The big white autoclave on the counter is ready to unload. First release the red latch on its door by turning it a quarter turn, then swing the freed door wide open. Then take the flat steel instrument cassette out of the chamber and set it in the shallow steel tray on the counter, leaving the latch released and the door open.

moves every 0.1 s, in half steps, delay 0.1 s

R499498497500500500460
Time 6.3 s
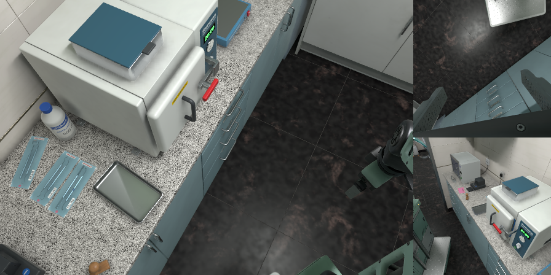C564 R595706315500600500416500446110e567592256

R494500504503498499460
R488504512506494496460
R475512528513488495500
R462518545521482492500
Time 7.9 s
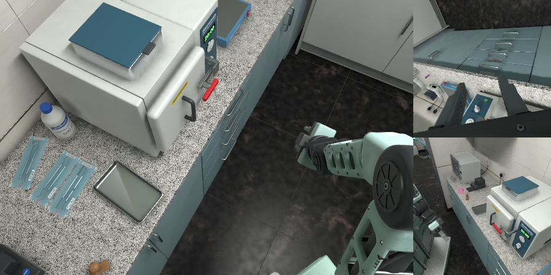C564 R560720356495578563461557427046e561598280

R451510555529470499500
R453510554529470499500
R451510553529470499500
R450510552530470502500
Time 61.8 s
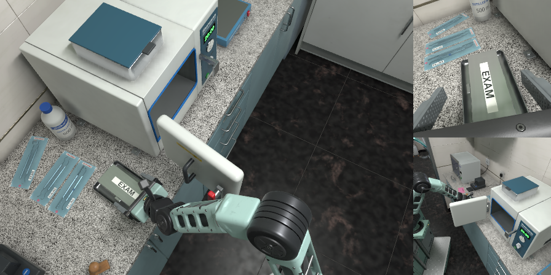C564 R433758328433554551561501579110e530665280

hold
hold
hold
hold
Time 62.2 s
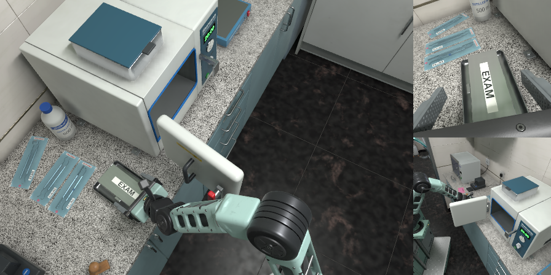C564 R433758328433554551561501579110e530665280

done
